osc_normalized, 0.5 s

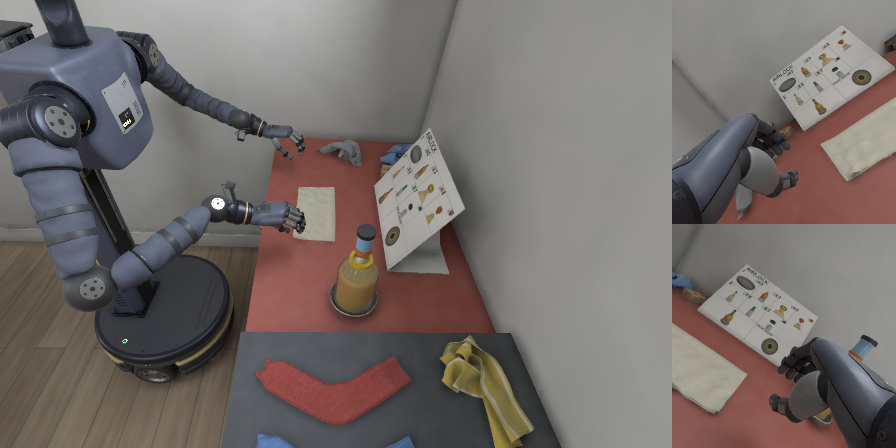R 559 -128 871, 55 15 -82, 81 12 57, 30, tips 15 24 124, 21 69 125, 4 69 125, -12 69 122, -28 71 109. L 531 252 870, 57 -9 -82, -82 5 -57, 29, tips 15 -25 124, 21 -69 125, 4 -69 126, -12 -70 122, -27 -72 110. Base. Camera 626 -849 1572, 6 72 -69, 100 0 8

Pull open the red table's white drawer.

[0.016, 0.032, 0.004, -0.035, 0.018, 0.069, -0.04, 0.000, -0.063, 0.000, 0.000, 0.063, 0.000, 0.000, 0.062, 0.000, 0.000, 0.062, 0.000, -0.003, 0.065, -0.001, -0.051, -0.021, 0.002, -0.009, -0.019, 0.002, 0.39, 0.000, 0.000, 0.000, 0.000, 0.000, 0.000, 0.000, 0.000, 0.000, 0.000, 0.000, 0.000, 0.000, 0.000, 0.000, 0.000, 0.000, 0.000]
